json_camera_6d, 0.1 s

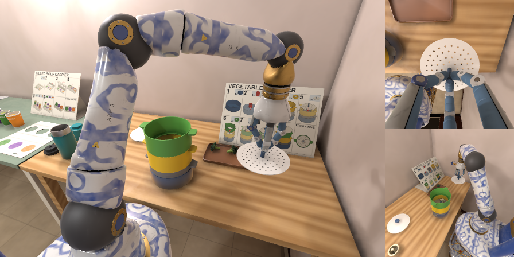R 204 48 528, 3 86 51, 65 37 -66, 6, tips 0 -11 146, 9 5 146, -10 6 145. Base. Camera 540, -3 -86 -51
{"arm": {"position": [0.204, 0.048, 0.528], "rotation": [0.755, -0.357, 0.550, 0.654, 0.367, -0.661], "gripper": 0.006, "thumb": [0.000, -0.011, 0.146], "index": [0.009, 0.005, 0.146], "middle": [-0.010, 0.006, 0.145]}, "base": [0.000, 0.000, 0.000]}

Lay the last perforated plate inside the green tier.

{"arm": {"position": [0.156, 0.019, 0.536], "rotation": [0.756, -0.348, 0.554, 0.654, 0.370, -0.660], "gripper": 0.000, "thumb": [0.000, 0.003, 0.138], "index": [-0.009, -0.005, 0.134], "middle": [0.008, -0.005, 0.134]}, "base": [0.000, 0.000, 0.000]}
